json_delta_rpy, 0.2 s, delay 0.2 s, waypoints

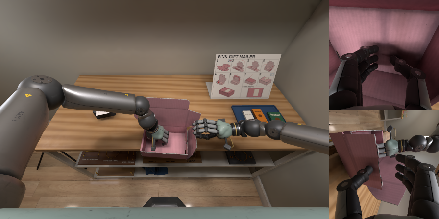R 444 -154 158, 8 95 -29, 2 29 96, 50, tips 0 -35 145, 23 33 146, 0 33 147, -23 32 147. L 472 25 25, 8 -20 -98, 10 98 -19, 24, tips 0 21 144, 23 -20 146, 0 -20 147, -23 -20 147. Base. Camera 129 -1 719, 63 0 -78, 0 -100 0

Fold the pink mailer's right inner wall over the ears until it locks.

{"right": {"position": {"x": -8.2, "y": -104.2, "z": -44.3}, "rotation": {"roll": -13.6, "pitch": 0.8, "yaw": -0.2}, "grip": 0.39, "thumb": {"thumb_x": 0.0, "thumb_y": 0.5, "thumb_z": -0.1}, "index": {"index_x": 0.0, "index_y": 0.3, "index_z": 0.1}, "middle": {"middle_x": 0.0, "middle_y": -0.5, "middle_z": -0.7}, "ring": {"ring_x": 0.0, "ring_y": 0.0, "ring_z": -0.1}}, "left": {"position": {"x": -1.7, "y": 0.1, "z": -9.0}, "rotation": {"roll": -0.6, "pitch": 0.1, "yaw": -0.1}, "grip": 0.28, "thumb": {"thumb_x": 0.0, "thumb_y": 11.5, "thumb_z": 4.3}, "index": {"index_x": 0.0, "index_y": 0.1, "index_z": 0.1}, "middle": {"middle_x": 0.0, "middle_y": 0.1, "middle_z": 0.1}, "ring": {"ring_x": 0.0, "ring_y": 0.1, "ring_z": 0.0}}, "base": {"forward": 0.3, "left": 0.6, "turn_left": 0.0}}
